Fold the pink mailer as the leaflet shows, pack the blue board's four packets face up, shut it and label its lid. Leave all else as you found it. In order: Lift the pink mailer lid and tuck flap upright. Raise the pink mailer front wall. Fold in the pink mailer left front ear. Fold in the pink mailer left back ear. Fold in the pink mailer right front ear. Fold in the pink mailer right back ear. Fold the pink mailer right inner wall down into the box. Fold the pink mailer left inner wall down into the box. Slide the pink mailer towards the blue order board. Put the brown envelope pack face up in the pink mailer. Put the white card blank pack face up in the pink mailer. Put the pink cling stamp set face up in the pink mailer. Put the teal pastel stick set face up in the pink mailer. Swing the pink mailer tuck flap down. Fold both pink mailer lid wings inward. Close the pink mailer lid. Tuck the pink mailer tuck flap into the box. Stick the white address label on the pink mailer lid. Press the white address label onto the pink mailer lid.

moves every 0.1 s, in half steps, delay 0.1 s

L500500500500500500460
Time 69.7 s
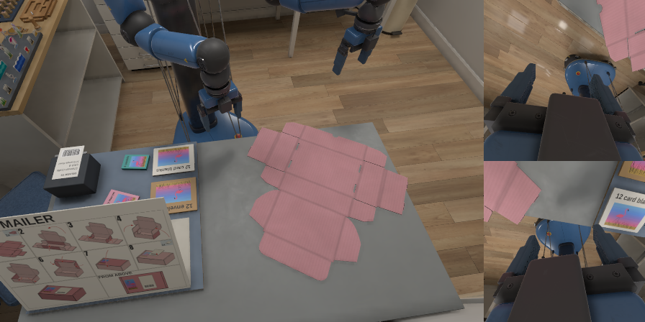C560 R481654375500600500412500452094e422610427 L582643420500600500412500452094e525607471

L495502491499504498460
L485504476496510498460
L473508452497514500500
L461512428501520502460
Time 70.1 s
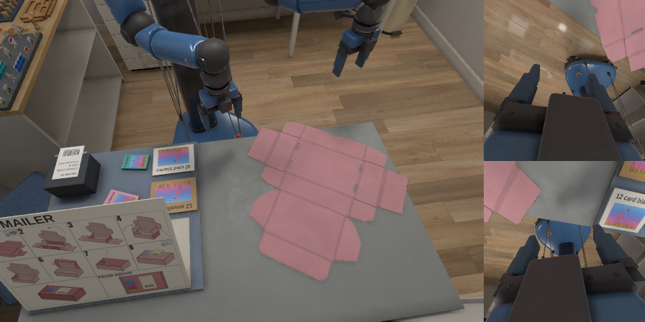C560 R481654375500600500412500452094e422610427 L580643417501600498410500457073e524607471

L452516407503522500460
L442518392503522500460
L440520386500522500461
L438520385498522501500
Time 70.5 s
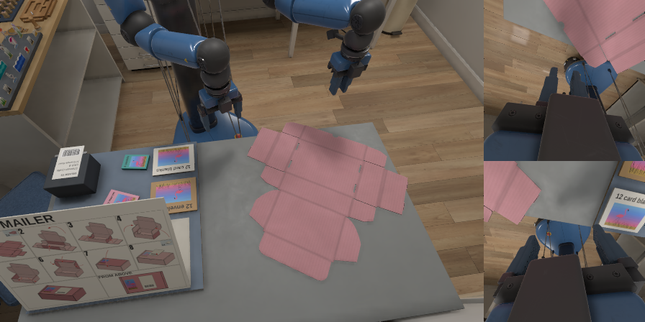C560 R481654375500600500412500452094e422610427 L568647395500600500404500473017e524604461

L438520385498522501500
L438518385499522498500
L441518391499522498500
L446516397498522501500
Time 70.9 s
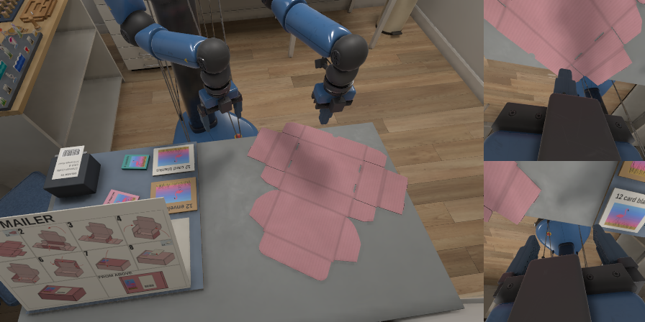C560 R481654375500600500412500452094e422610427 L554652370500600501401501489000e523596445

L454514411498522501500
L465510430497520500500
L478506458497514500500
L492500484
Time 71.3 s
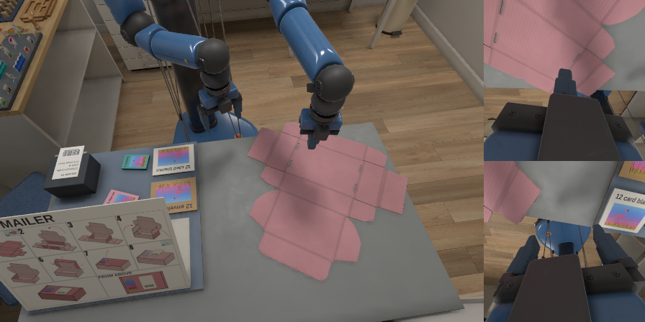C560 R481654375500600500412500452094e422610427 L545655352500600500400500505000e521583428

hold
L501498502500500500500
L501500502
hold
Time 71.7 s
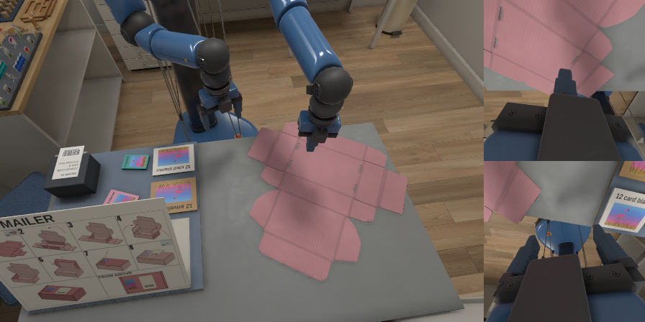C560 R481654375500600500412500452094e422610427 L544655351500600500400500506000e521581426

hold
B501502499
B504508496
B508517491
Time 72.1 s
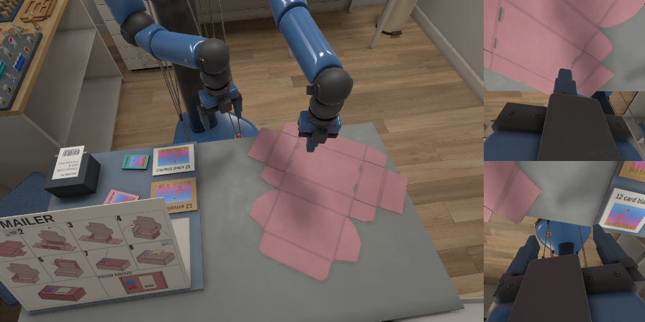C560 R481654375500600500412500452094e422610427 L544655351500600500400500507000e521581426

B511525487
B515532484
B519539480
B522545477
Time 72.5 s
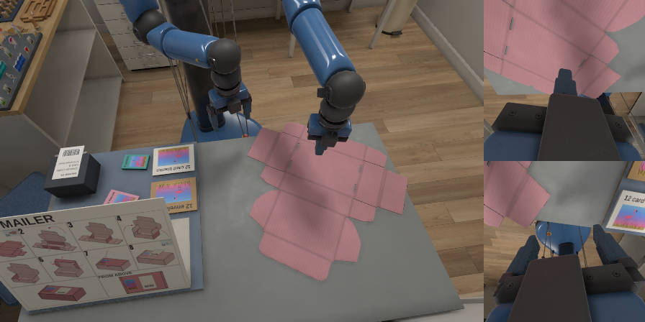C560 R489653374500600500410500456094e431610428 L552655347501600500401501511000e530581424

B524550474
B525554472
B527557470
B529559469
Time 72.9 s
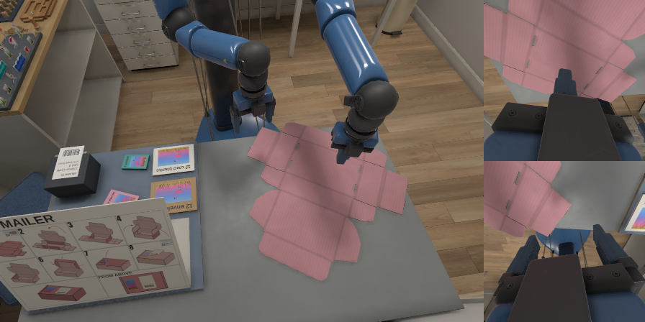C560 R506654371500600500407500464094e452610430 L566655340500600500402500519000e550581418

B530560468
R502500499 B529560468
B528559469
B528557470
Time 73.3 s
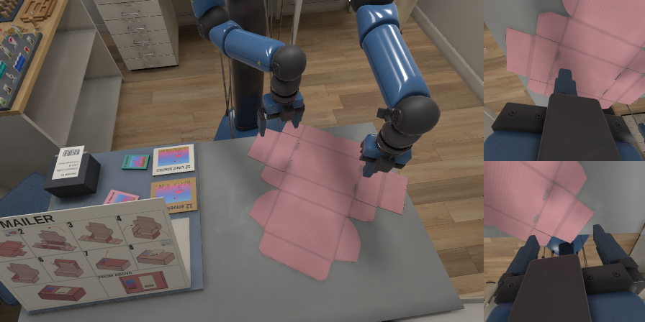C560 R525654366500600500404500473094e476610431 L581655329500600500404500529000e573581408

B526553472
B524550474
B521545476
B519539479
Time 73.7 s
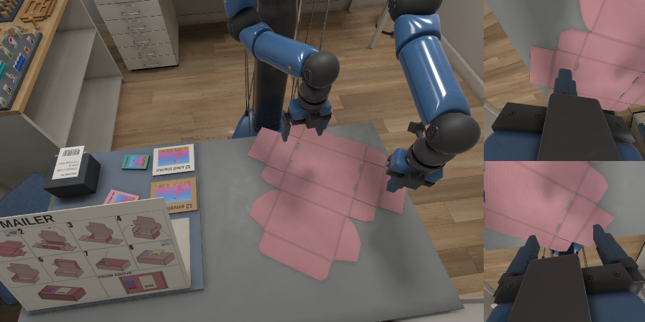C560 R541654361500600500402500482094e498610429 L594655318500600500407500537000e593581398

B515532483
B511525487
B508517491
B504509495
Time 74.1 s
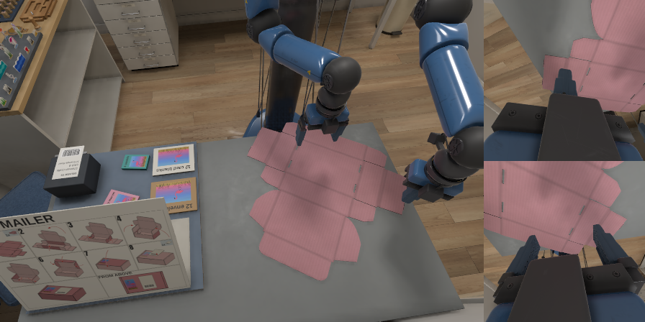C560 R550654357500600500401500487094e512610427 L600656312500600500409500542000e604581391

hold
hold
hold
hold
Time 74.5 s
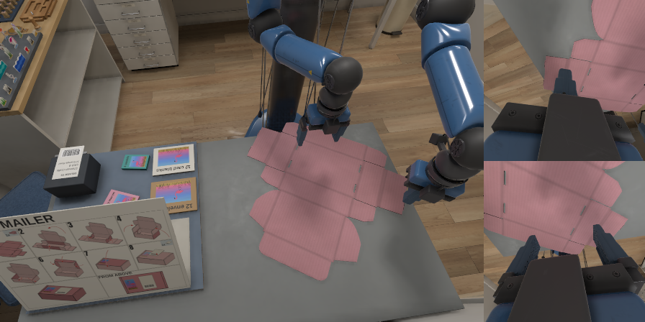C560 R550653357500600500401500487094e514610426 L600655312500600500409500542000e606581390

hold
hold
R502502499 L502502499
R498512501e500512500 L498510501e500512500
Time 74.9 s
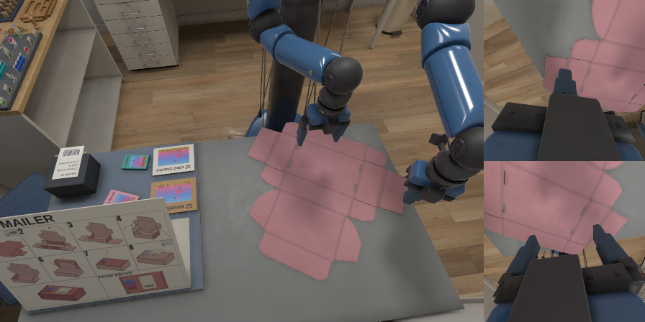C560 R550654356500600500401500487094e514610426 L601656311500600500409500542000e606581390

R497526503e500528500 L498524501e500530500
R498538501e500540500 L498540501e500540500
R500546500e500542500 L500548500e500538497
R502550499e498540501 L502550499e500536497
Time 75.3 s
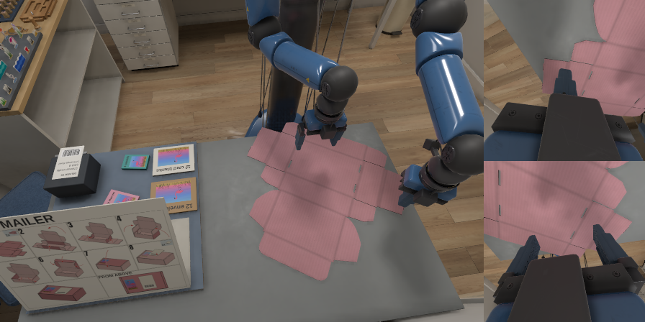C560 R550661357500600500401500487094e514615426 L600663312500600500409500542000e606586389

R502544499e500540500 L502542499e499538498
R500538500e500540500 L500538500e500540500
R498538501e500540500 L498538501e500540500
R498538501e500540500 L498538501e500540500
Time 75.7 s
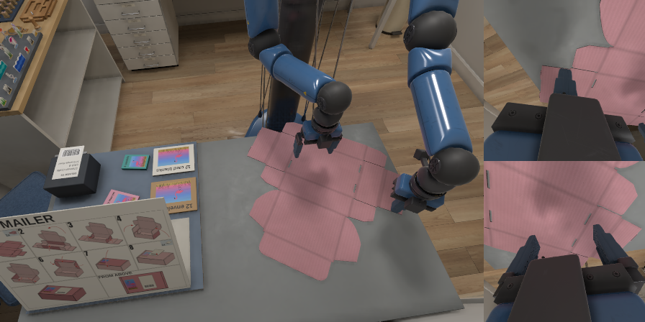C560 R550671356500600500401500487094e514624426 L601673311500600500409500542000e606594389

R500538500e500540500 L500538500e500540500
R501538502e500540500 L500538500e500540500
R501538502e500540500 L500538500e500540500
R500534500e502540499 L500534500e500542503
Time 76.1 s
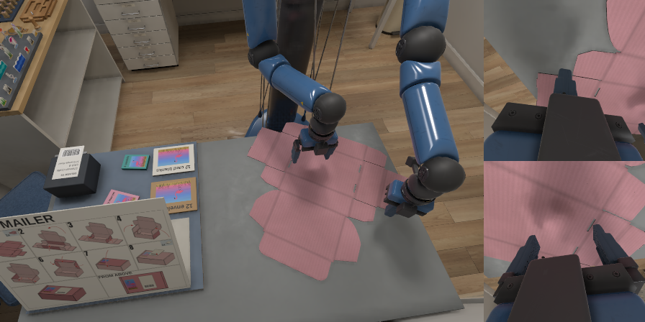C560 R550680357500600500401500487094e514633427 L600681311500600500409500542000e606603389

R500522500e500536497 L500522500e501542504
hold
hold
hold
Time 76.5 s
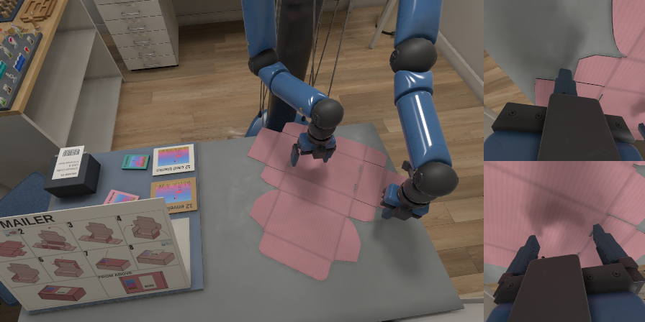C560 R550683356500600500401500487094e514640426 L600685311500600500409500542000e606611390

L500502503
hold
R497502500500502500460 L500500500
R484500500500508500460 L500498500
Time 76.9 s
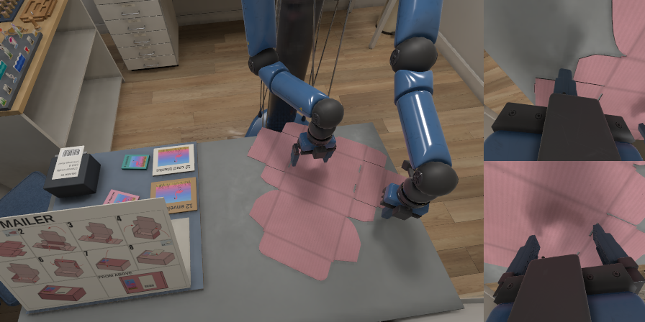C560 R550684357500600500401500487094e514640426 L600685312500600500409500542000e606611390

R467498498500516500460 L502496499
R442496496500524500500 L503492500
R418494495500530500460 L503488500
R397494495500534500460 L504492499
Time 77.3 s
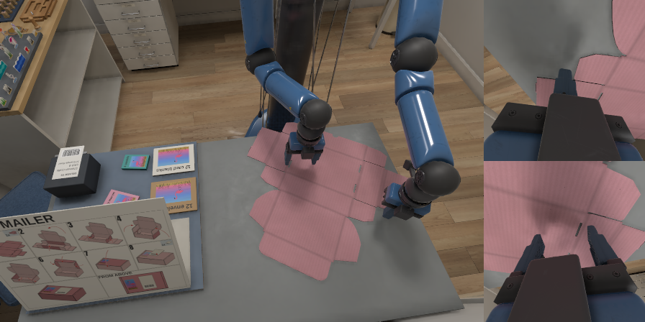C560 R540683356500600500400500502069e511641428 L601684311500600500409500542000e606611390

R387496495500534500460 L503496497
R392500496500534503460 L503502497
R404506494500532503467 L503510500
R425514494500530500500 L501510502
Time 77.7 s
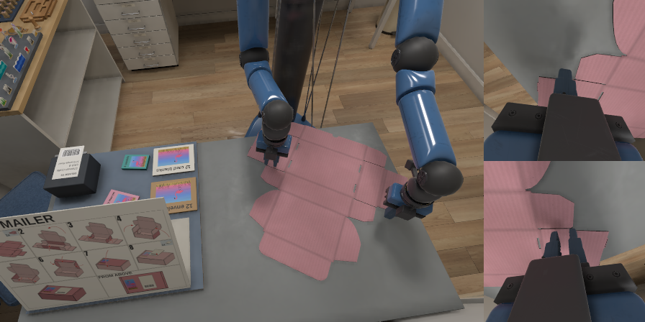C560 R516683355500600500404500528011e506642432 L601684311500600500409500542000e607611389

R446520498500524500500 L500508500
R473512499500514503500
R493502501
hold
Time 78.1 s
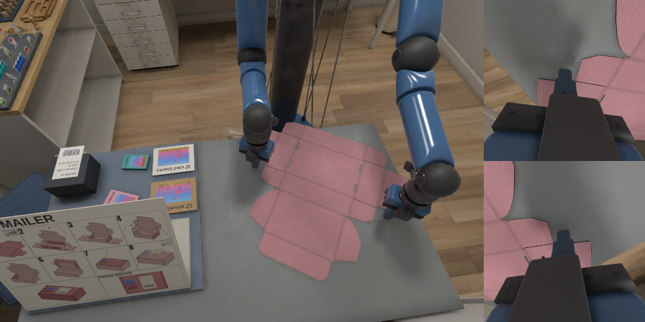C560 R507685354500600500409500542000e504642433 L602686311500600500409500542000e607610389

hold
hold
hold
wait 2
R501514504 L500512503498500501500
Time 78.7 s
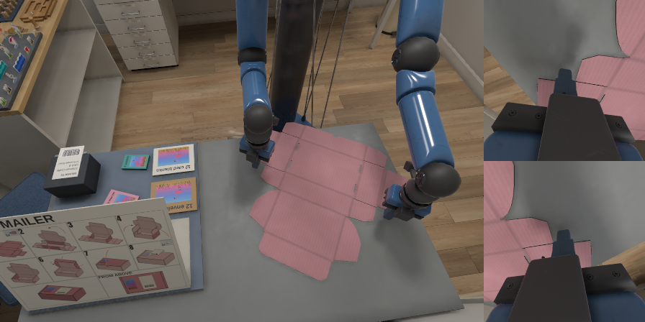C560 R507685355500600500409500542000e504642433 L602686311500600500409500542000e607610389

R504528507 L501526504494500502500
R504528507 L502528506494500499500
R504520505 L502522506497500497500
R504510507 L504510507
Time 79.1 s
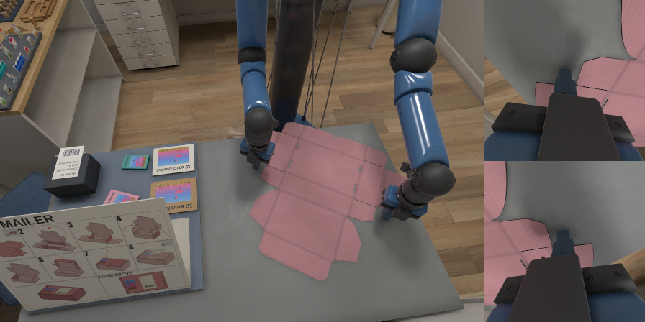C560 R507690356500600500409500542000e504642435 L602690312500600497409501542000e607612391

R502502509 L505504512501500502500
R499502506502496499500 L508504522504496502500
R496502501502490499500 L510504534507490499500
R489502493500482500500 L513504554504482499500
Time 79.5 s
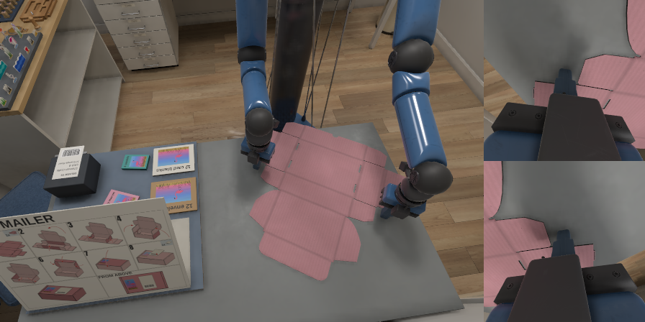C560 R508691357500600500409500541000e504642436 L603691314500600498409501541000e607615393

R484502487498476501500 L516504575503474500500
R483502483500470500500 L517504592502470499500
R485502479500466500500 L513504601502468499500
R489502478500466500500 L511504608503466500500
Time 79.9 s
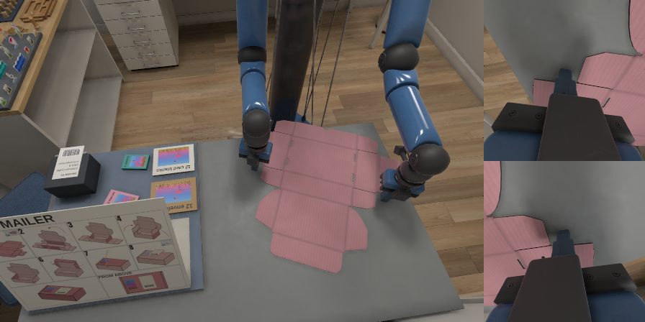C560 R505691355500600500403500524000e504642434 L606691329500600499403500524000e609628409

R495502481500466500500 L508504607501464502500
R499502483500468500500 L503504601500468500500
R503502485500472500500 L500504591502472499500
R505502488500480500500 L499504568504480499500
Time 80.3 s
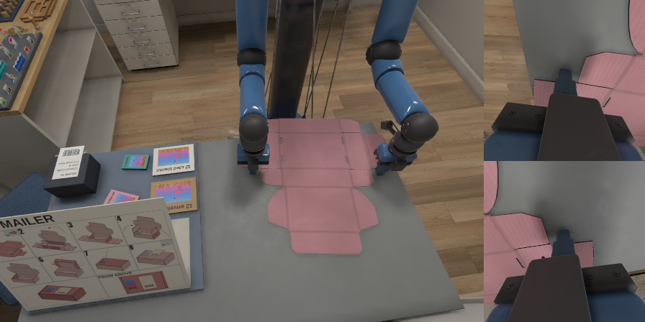C560 R504691352500600500400500499000e504641431 L608691352500600498400500499000e610639432

R504502492500488500500 L500504544503486500500
R503502495500492500500 L501504523
L499504508
hold
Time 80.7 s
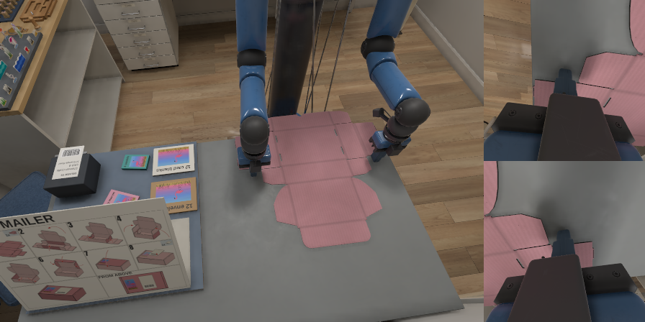C560 R504691350500600500401500488000e504641429 L608691363500600499401500487000e611641442

hold
R502488493 L500488497
R503472495500502500540 L501474492501500502536
R513470518 L500470484495498507500
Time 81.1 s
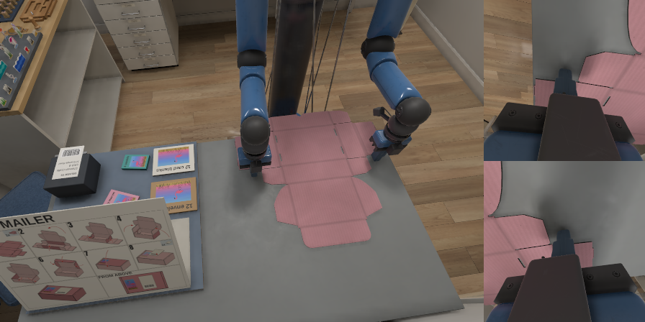C560 R505689349500600500401500487000e504641429 L608689362500600500401500487000e611641442

R523478546 L496472480489496515500
R529484567 L489468465482492525500
R534488578 L484462443477490535500
R537494586 L480462423475488542500
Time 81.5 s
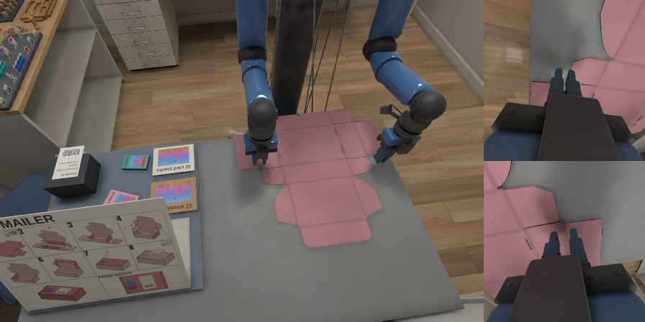C560 R510684360500600500401500488028e505642436 L607682355485598489403484484016e612641440

R539498587 L477464407473488546500
R539502587 L473468398473488549500
R540504589 L472472394474488547500
R541506590 L473474395474490547500
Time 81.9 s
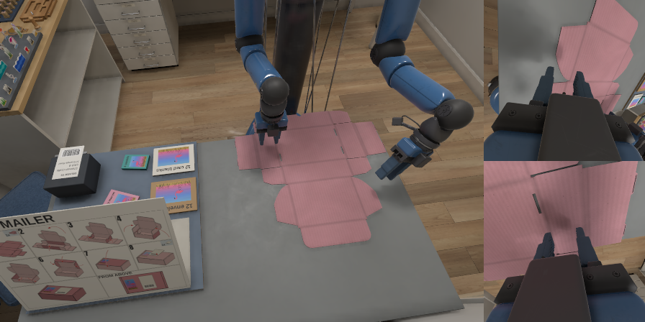C560 R519684380499600500401499488040e502642454 L601675335454583469417448482036e615639432

R540508589 L473478398476490549500
R539510585 L473482408476492549500
R535510577 L479484421477492548500
R532512570 L486488439480492542500
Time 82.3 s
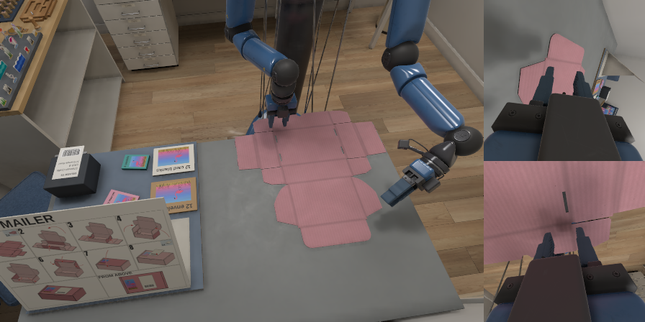C560 R528686399499600500401499488040e493639468 L595670313431554453443418490036e619634420

R526516556 L490492459486496533500
R515524534 L493496480491498518500
R506530511
R502526499
